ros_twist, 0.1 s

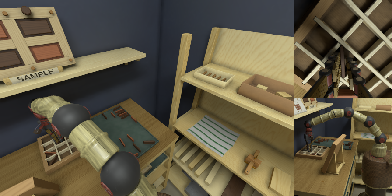R 775 -97 48, -1 0 -100, -91 -41 0, 13. Base. Camera 22 113 771, 38 -71 -59, -88 -48 1

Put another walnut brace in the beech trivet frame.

twist: {linear: {x: -0.010, y: -0.006, z: 0.065}, angular: {x: 0.00, y: 0.00, z: 0.00}}
gripper: {position: 0.013}
cmd_vel: {linear: {x: 0.000, y: 0.000}, angular: {z: 0.00}}
